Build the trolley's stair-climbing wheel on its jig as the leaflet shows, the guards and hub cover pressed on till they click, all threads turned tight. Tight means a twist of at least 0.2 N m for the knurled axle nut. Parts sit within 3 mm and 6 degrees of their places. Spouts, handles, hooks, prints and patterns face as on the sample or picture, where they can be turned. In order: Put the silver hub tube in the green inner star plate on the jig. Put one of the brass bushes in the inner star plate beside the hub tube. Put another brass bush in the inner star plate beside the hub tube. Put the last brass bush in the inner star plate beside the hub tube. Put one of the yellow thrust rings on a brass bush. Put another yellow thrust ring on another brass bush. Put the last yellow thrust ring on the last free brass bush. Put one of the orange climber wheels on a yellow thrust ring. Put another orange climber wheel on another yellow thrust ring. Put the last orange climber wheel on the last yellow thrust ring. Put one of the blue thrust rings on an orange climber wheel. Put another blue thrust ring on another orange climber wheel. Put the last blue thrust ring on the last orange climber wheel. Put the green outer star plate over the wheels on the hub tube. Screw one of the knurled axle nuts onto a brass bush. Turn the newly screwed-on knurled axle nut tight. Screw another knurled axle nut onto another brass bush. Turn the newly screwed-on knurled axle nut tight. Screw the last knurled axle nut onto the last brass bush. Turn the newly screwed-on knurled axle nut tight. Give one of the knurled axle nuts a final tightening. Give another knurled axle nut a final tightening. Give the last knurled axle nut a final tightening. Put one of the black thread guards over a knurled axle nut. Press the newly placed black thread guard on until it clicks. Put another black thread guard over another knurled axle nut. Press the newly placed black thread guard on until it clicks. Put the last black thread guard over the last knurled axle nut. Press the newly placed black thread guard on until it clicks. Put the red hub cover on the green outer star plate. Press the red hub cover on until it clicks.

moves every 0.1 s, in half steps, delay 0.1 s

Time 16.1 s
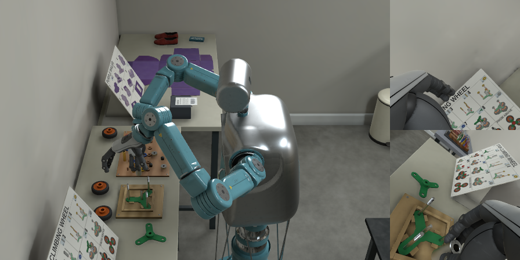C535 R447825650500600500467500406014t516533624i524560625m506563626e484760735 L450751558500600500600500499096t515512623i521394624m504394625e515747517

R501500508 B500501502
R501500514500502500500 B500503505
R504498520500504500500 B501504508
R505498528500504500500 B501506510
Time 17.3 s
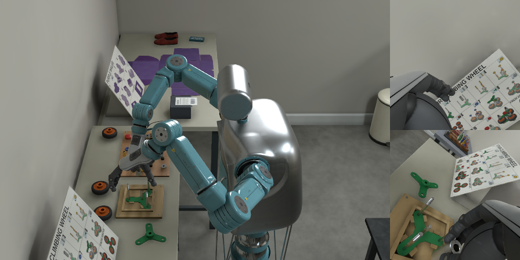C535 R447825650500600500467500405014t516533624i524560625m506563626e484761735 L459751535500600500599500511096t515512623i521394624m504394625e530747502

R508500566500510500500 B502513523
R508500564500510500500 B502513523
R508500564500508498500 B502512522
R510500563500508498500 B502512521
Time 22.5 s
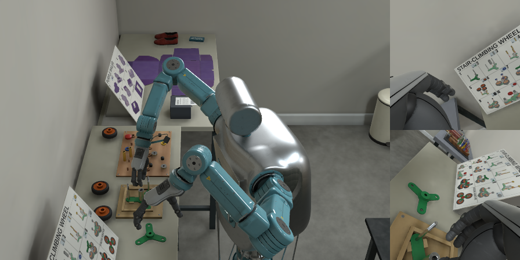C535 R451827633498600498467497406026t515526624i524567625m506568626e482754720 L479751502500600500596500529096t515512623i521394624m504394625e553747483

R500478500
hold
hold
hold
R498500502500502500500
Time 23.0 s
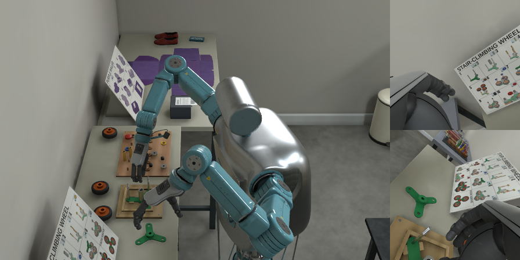C535 R451824633498600498467497406026t515526624i524567625m506568626e483753721 L479751502500600500596500529096t515512623i521394624m504394625e553747483

R487496513500506502500
R467490533503514506500e518516522
R445486559503524508500e529528533
R432484585503536508500e542540544
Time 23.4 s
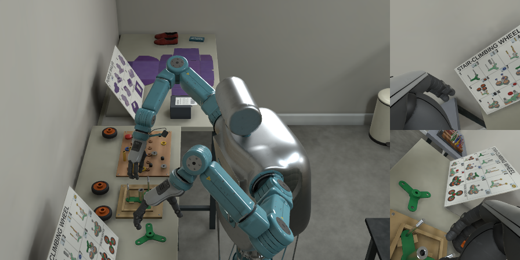C535 R444822640495600499458497409026t515526624i524567625m506568626e487756725 L479751502500600500596500529096t515512623i521394624m504394625e554747483

R426484607503544510500e553552549
R427486625503552508500
R437494639500558504500
R451506641500560500500
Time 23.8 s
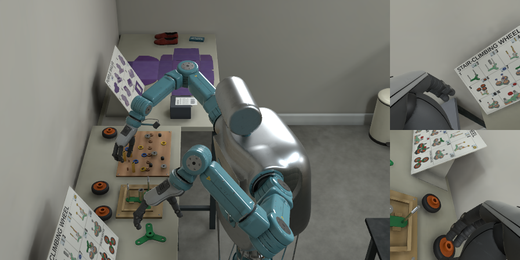C535 R429819666491600502428495431026t515526624i524568625m506568626e499770735 L479751502500600500596500529096t515512623i521394624m504394625e554747483

R465518636498558496500
R479526620497552492500
R493532599495546490500e534574503
R501532574495538492500e530566499
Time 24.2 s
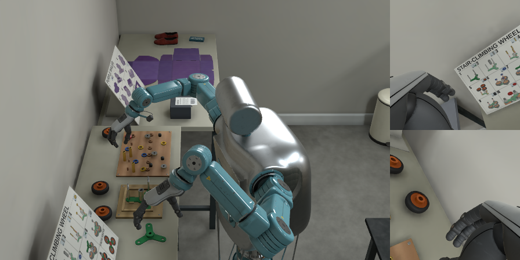C535 R425825691497600501407498463026t515526624i524568625m506568626e509787738 L479751502500600500596500529096t515512623i521394624m504394625e554747483

R503526550497526494500e522546498
R503514528500514496500e508522497
hold
hold
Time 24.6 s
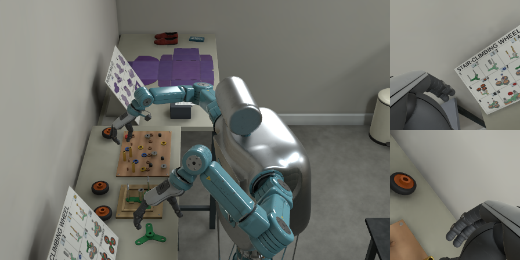C535 R425828698500600500403500475026t515526624i524568625m506568626e512793738 L479751502500600500596500529096t515512623i521394624m504394625e554747483

R500500498
hold
hold
R500504500t500501500i500499500m500498500
R500506500t500503500m500498499
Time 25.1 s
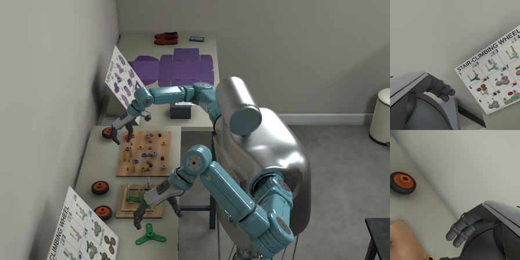C535 R425828698500600500403500475026t515526624i524567625m506568626e512793738 L479751502500600500596500529096t515512623i521394624m504394625e554747483

Rt500509498i500496499m500495498
Rt500503499i500499499m500498499
Rt500508498i500496499m500495499
Rt500499500i500500501m500500501
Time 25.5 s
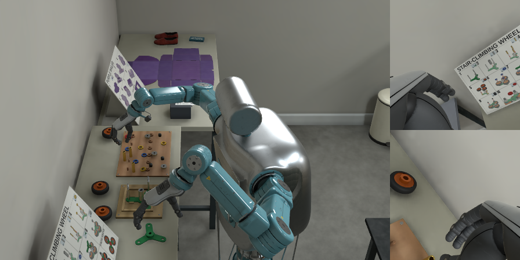C535 R425829698500600500403500475018t515532623i524565624m506564624e512793738 L479751502500600500596500529096t515512623i521394624m504394625e554747483

R500504500t501506499i500497500m500497500
R500524500t500494502i500501501m500502501
R500546500
R500554500
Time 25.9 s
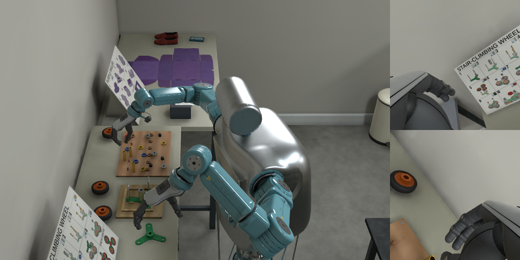C535 R425832698500600500403500475015t516533624i524564625m506563625e512794737 L479751502500600500596500529096t515512623i521394624m504394625e554747483

R502550500
R502542500m500501500
R500534500
R500526500
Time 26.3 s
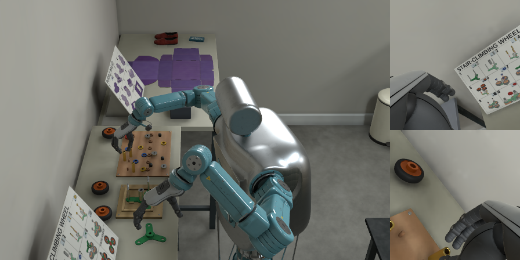C535 R425841698500600500403500475021t515528625i524565626m506565625e513796737 L479751502500600500596500529096t515512623i521394624m504394625e554747483

R500520500
hold
hold
R500500500
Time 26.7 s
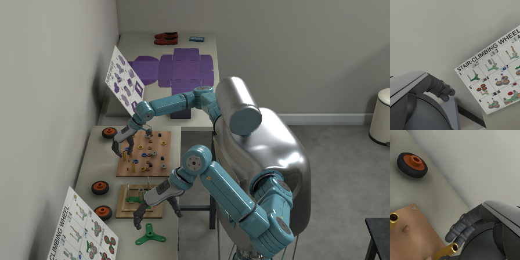C535 R425846698500600500403500475021t515528625i524565626m507565625e514797737 L479751502500600500596500529096t515512623i521394624m504394625e554747483

hold
Rt500504500i500497500m500497500
Rt500507500i500494500m500495500
Rm500495500
Rt500506500i500494500m500495500
Rt500506500i500494500m500495500
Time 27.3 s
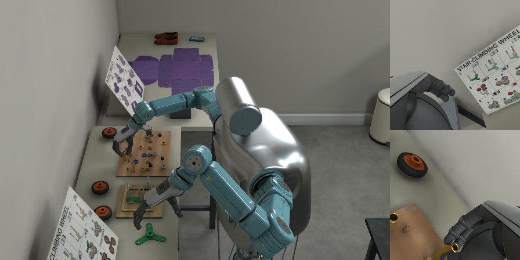C535 R425846698500600500403500475009t515535625i524559626m507560625e514797737 L479751502500600500596500529096t515512623i521394624m504394625e554747483

Rt500506500i500494500m500495500
Rt500502499i500498499m500499499
Rt500509497i499496498m500497498
Rt501515494i498494497m499494497
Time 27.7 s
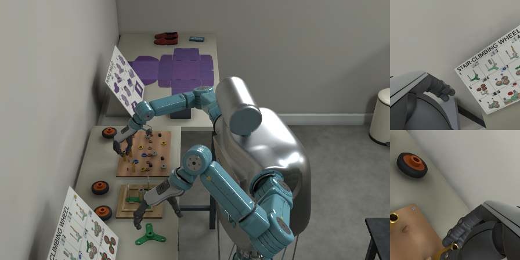C535 R425846698500600500403500475006t515536625i524556626m507558625e514797737 L479751502500600500596500529096t515512623i521394624m504394625e554747483

Rt502519493i498492497m499492496
R500498500t502517493
R500486500i498491497m500490496
R500472498500496498500
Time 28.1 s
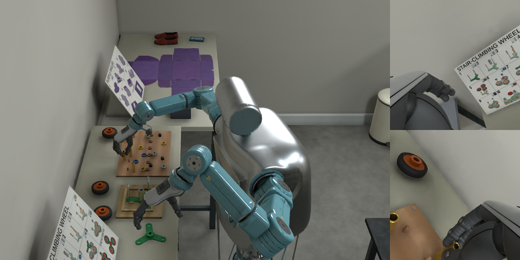C535 R425845698500600500403500475003t515539624i524555625m506558625e514797737 L479751502500600500596500529096t515512623i521394624m504394625e554747483

R505464489500482498500
R512460479500470500500
R519462468500462500500
R526464457498460500500
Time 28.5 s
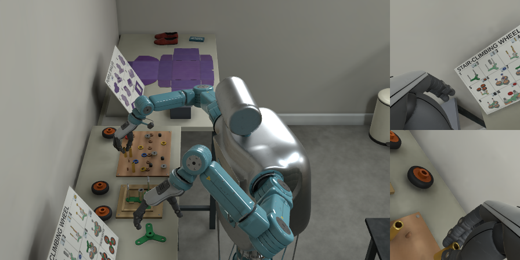C535 R428837694500600500410500457003t515538624i524555626m507558626e513795737 L479751502500600500596500529096t515512623i521394624m504394625e554747483

R529466449498462500500
R531466445500462500500
R533468443500462500500
R535472440500462498500
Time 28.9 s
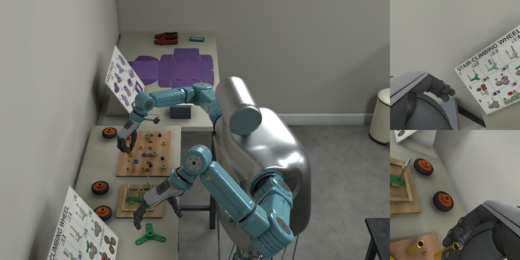C535 R434830682500600500426500433003t515538624i524555626m507558626e511792738 L479751502500600500596500529096t515512623i521394624m504394625e554747483

R535474440500462498500e480462502
R535474440498460500500e478456500
R535476440498460500500
R535478442500462500500
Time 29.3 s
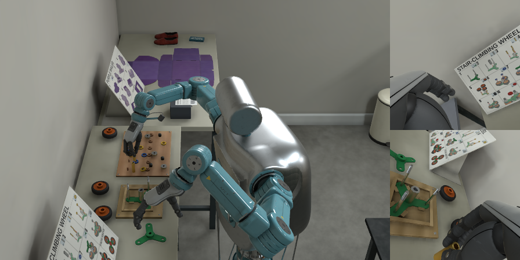C535 R442824670500600500448500414003t515538624i524555626m507558626e506783738 L479751502500600500596500529096t515512623i521394624m504394625e554747483

R535478440500462500500
R537480440498462498500
R537480440498462498500
R535484440498462500500
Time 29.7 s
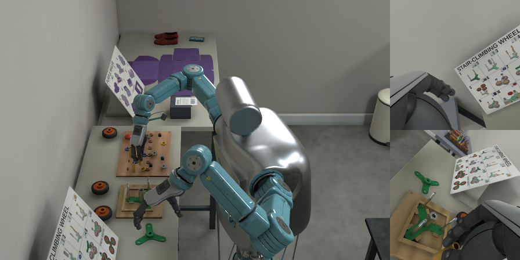C535 R449820657500600500474500403003t515538624i524555626m507558626e499766735 L479751502500600500596500529096t515512623i521394624m504394625e554747483

R531488445498462500500
R528492453500462500500
R522498462500462500500
R517502470498464498500
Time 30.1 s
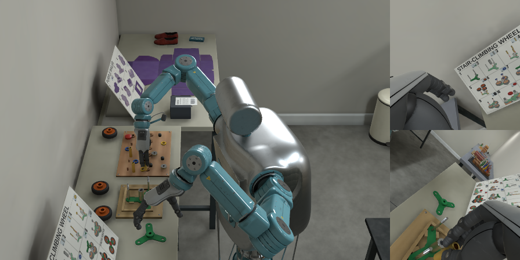C535 R455818646500600500502500400003t515538624i524555626m507558626e491755728 L479751502500600500596500529096t515512623i521394624m504394625e554747483

R508504483498476498500
hold
hold
hold
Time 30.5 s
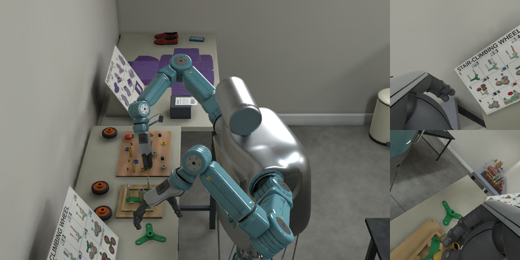C535 R457819644501600500513499401003t515538624i524555626m507558626e488754725 L479751502500600500596500529096t515512623i521394624m504394625e554747483

R500512504492500501500
R501524508484500502500
R501528508486500499500
R500526502t502516495m499490495
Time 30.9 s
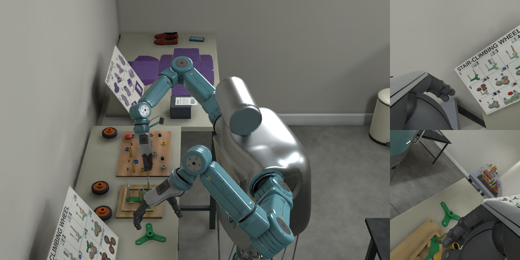C535 R457823645500600492513492401003t515538624i524555626m507558626e490760728 L479751502500600500596500529096t515512623i521394624m504394625e554747483

R500528498
R500534498
R500548502
R498558502
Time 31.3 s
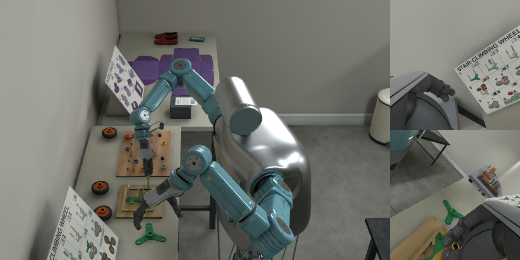C535 R457830645501600491513491401003t516538625i524555626m506558625e488761727 L479751502500600500596500529096t515512623i521394624m504394625e554747483

R500560500
R500556498
R500544500
R500530500
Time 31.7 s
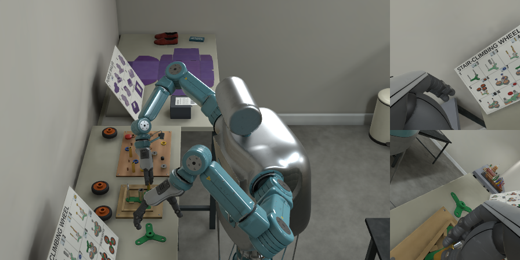C535 R457842645501600491513491401003t516538625i524555626m506558625e485764725 L479751502500600500596500529096t515512623i521394624m504394625e554747483

R500516500
hold
hold
Rt501512496i499494498m499493497
Rt500504499i500498499m500497499
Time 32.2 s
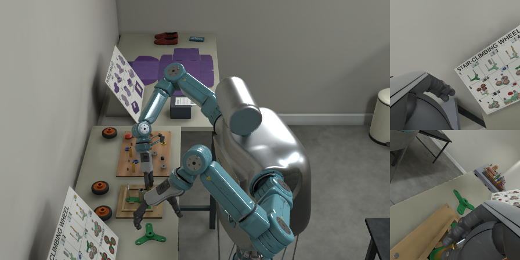C535 R456844645501600491513491401003t516538625i524555626m506558625e484764725 L479751502500600500596500529096t515512623i521394624m504394625e554747483

R500500500t500499500i500501500m500501500
R500496500500502500500t500499500
R500476500500506500500t500498500i499502500m500502500
R500452502502512500500t500498500i499502500m500502500
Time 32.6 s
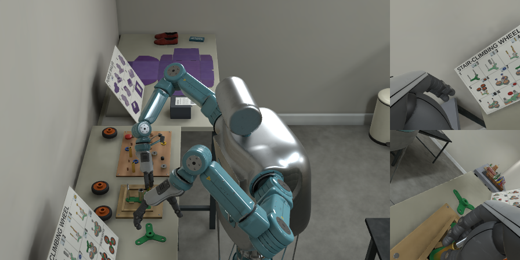C535 R457843645501600491512491401007t515536625i524556626m506559626e485763725 L479751502500600500596500529096t515512623i521394624m504394625e554747483

R497428508502520500500t500494500i500507500m500506500
R492416517502526500500t500493499i500510499m500508499
R485414536502528500500i500508499m500506499
R477420554504528500500t500497500i500503500m500501500
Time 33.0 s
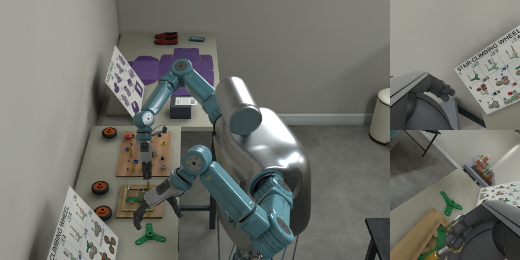C535 R455828648499600493497493400020t515530624i523564625m506566625e495763732 L479751502500600500596500529096t515512623i521394624m504394625e554747483

R469440573504530500500
R462464586504530500500
R461488594504530498500m500499500e537604511
R459506598504530498500e532580503
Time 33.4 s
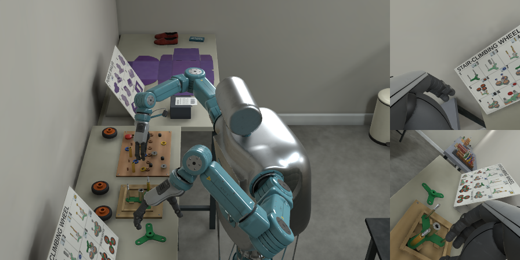C535 R449816664498600495475494403022t515528625i523566626m506566625e505784737 L479751502500600500596500529096t515512623i521394624m504394625e554747483

R459520598504530498500
R461530596504530500500
R461538594504528500500
R462544592504528498500
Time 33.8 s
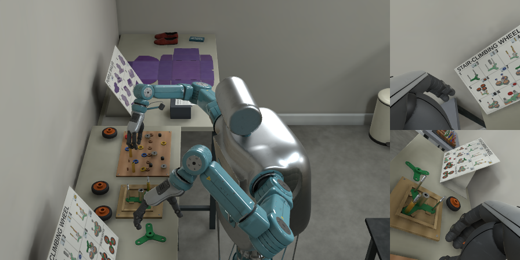C535 R440821684498600496454496411022t515528625i523565626m506566625e511796737 L479751502500600500596500529096t515512623i521394624m504394625e554747483

R464548586504530498500
R469550577506530497500
R476548561504530500500e514508501
R482540544504528500500e514508501
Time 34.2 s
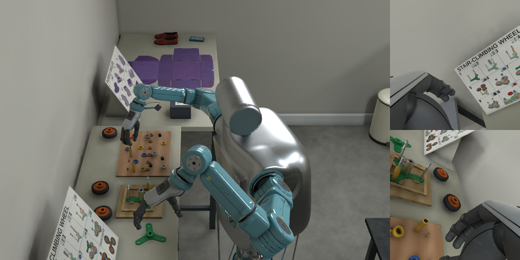C535 R434830699500600498439499421022t515528625i523565626m506566625e514799736 L479751502500600500596500529096t515512623i521394624m504394625e554747483

R490524523
R497508506502506500500
hold
hold
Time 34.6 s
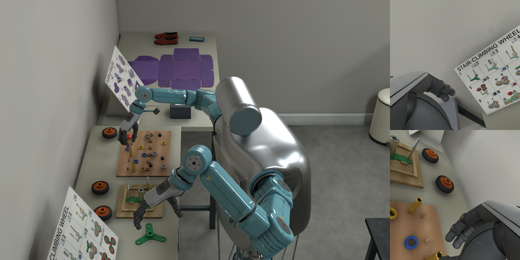C535 R431835705500600500429500430022t515528625i523565626m506566625e515800736 L479751502500600500596500529096t515512623i521394624m504394625e554747483

hold
R500500500e497522490
Re492544481
Re487554473
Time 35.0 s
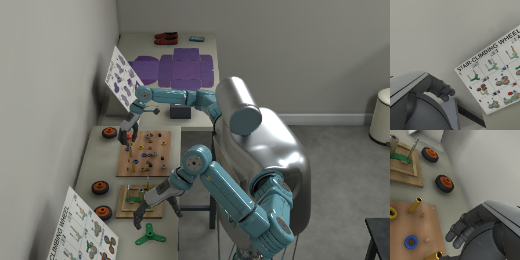C535 R432835705500600500429500430022t515528625i523565626m506566625e515805734 L479751502500600500596500529096t515512623i521394624m504394625e554747483

Re485554469
Re483552465
Re480550462
Re483538469
